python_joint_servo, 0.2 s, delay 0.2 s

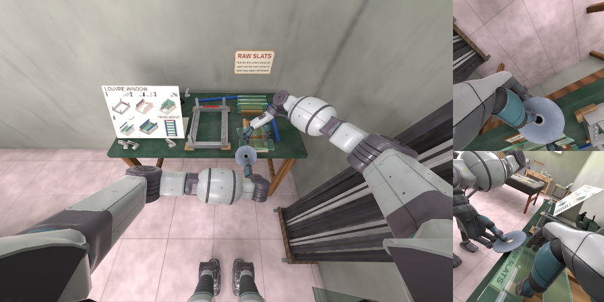R joints 66 34 -68 64 105 -78 -73, 682 -171 50, -21 0 -98, -11 99 2, 88, tips 21 2 153, 34 111 155, 9 110 153. L joints 53 14 -97 97 -7 -81 -77, 563 -121 -14, 100 1 -8, 7 9 99, 3, tips 25 -43 154, 35 -69 155, 10 -63 154. Torso joints 558. Base. Head 0 54. Camera 110 3 728, 58 0 -81, 0 -100 0
right.servo_j([1.145, 0.597, -1.184, 1.122, 1.839, -1.367, -1.282])
right.gripper.move(0.088)
right.move_thumb(0.021, 0.002, 0.153)
right.move_index(0.034, 0.111, 0.155)
right.move_middle(0.009, 0.110, 0.153)
left.servo_j([0.920, 0.247, -1.700, 1.693, -0.130, -1.414, -1.352])
left.gripper.move(0.003)
left.move_thumb(0.025, -0.043, 0.154)
left.move_index(0.035, -0.069, 0.155)
left.move_middle(0.010, -0.063, 0.154)
torso.move(0.558)
base.move(0.000, 0.000, 0.000)
head.move(0.002, 0.951)

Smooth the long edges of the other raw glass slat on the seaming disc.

right.servo_j([1.133, 0.582, -1.181, 1.079, 1.855, -1.376, -1.315])
right.gripper.move(0.085)
right.move_thumb(0.022, 0.005, 0.154)
right.move_index(0.034, 0.110, 0.155)
right.move_middle(0.009, 0.111, 0.154)
left.servo_j([0.921, 0.116, -1.679, 1.573, -0.083, -1.425, -1.377])
left.gripper.move(0.000)
left.move_thumb(0.025, -0.077, 0.140)
left.move_index(0.031, -0.055, 0.150)
left.move_middle(0.007, -0.049, 0.145)
torso.move(0.556)
